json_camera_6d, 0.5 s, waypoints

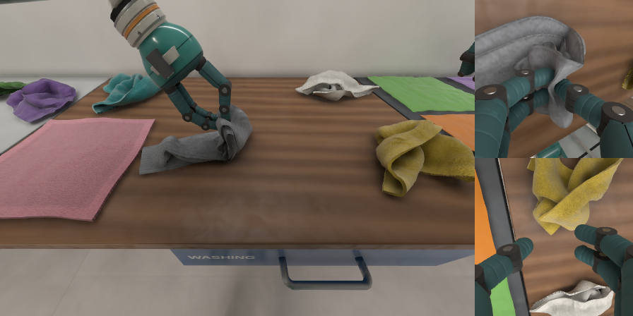R 384 -129 249, -18 70 69, -98 -13 -13, 40, tips 0 -29 145, 12 28 146, -12 28 147. L -31 -75 306, 56 60 57, 83 -36 -43, 0, tips 0 9 146, 12 -8 147, -12 -9 147. Base. Head 0 45. Camera 1035, 0 -71 -71
{"right": {"position": [0.384, -0.129, 0.249], "rotation": [-0.002, 0.706, -0.709, -0.983, -0.131, -0.128], "gripper": 0.040, "thumb": [0.000, -0.029, 0.145], "index": [0.012, 0.028, 0.146], "middle": [-0.012, 0.028, 0.147]}, "left": {"position": [-0.031, -0.075, 0.306], "rotation": [0.051, -0.714, 0.698, 0.830, -0.359, -0.428], "gripper": 0.000, "thumb": [0.000, 0.009, 0.146], "index": [0.012, -0.008, 0.147], "middle": [-0.012, -0.009, 0.147]}, "base": [0.000, 0.000, 0.000], "head": [0.001, 0.785]}

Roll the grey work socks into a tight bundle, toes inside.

{"right": {"position": [0.384, -0.129, 0.248], "rotation": [-0.002, 0.706, -0.709, -0.983, -0.130, -0.127], "gripper": 0.040, "thumb": [0.000, -0.029, 0.145], "index": [0.012, 0.027, 0.147], "middle": [-0.012, 0.028, 0.147]}, "left": {"position": [-0.053, -0.067, 0.313], "rotation": [-0.079, -0.713, 0.697, 0.689, -0.544, -0.479], "gripper": 0.000, "thumb": [0.000, -0.013, 0.133], "index": [0.012, 0.010, 0.138], "middle": [-0.012, 0.009, 0.138]}, "base": [0.000, 0.000, 0.000], "head": [0.001, 0.785]}
